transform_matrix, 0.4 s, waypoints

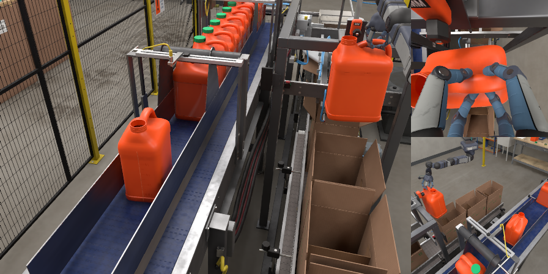R -306 604 1012, -17 34 -93, 89 -36 -29, 36, tips 0 -29 145, 27 -7 145, -1 24 144, -20 10 145. Base. Camera 44 -1053 1538, -51 67 -55, 80 60 -1
matrix: 0.427 0.888 -0.170 -0.306 0.872 -0.356 0.336 0.604 0.238 -0.292 -0.926 1.012; gripper: 0.036; thumb: 0.000 -0.029 0.145; index: 0.027 -0.007 0.145; middle: -0.001 0.024 0.144; ring: -0.020 0.010 0.145
base: 0.000 0.000 0.000

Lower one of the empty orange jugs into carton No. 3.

matrix: 0.443 0.873 -0.201 -0.317 0.872 -0.368 0.324 0.610 0.209 -0.319 -0.924 0.986; gripper: 0.021; thumb: -0.002 -0.005 0.132; index: -0.006 0.018 0.124; middle: 0.017 -0.008 0.122; ring: 0.015 -0.017 0.120
